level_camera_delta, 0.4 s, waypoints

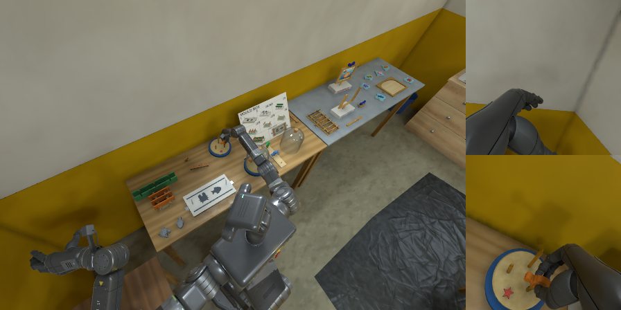R -20 1237 960, -14 99 -7, -47 0 88, 10, tips 14 34 124, 23 58 126, 6 60 125, -10 43 56, -22 42 51. L -528 753 165, -66 50 56, 73 25 63, 96, tips 15 12 123, 21 -106 124, 4 -106 125, -13 -107 122, -28 -104 102. Base. Camera 2139, 2 83 56, 100 -3 0

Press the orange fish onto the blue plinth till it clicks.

R500505499500500500490t502514495i499492497m500493497r500499500l501500500 L500500500500500500500
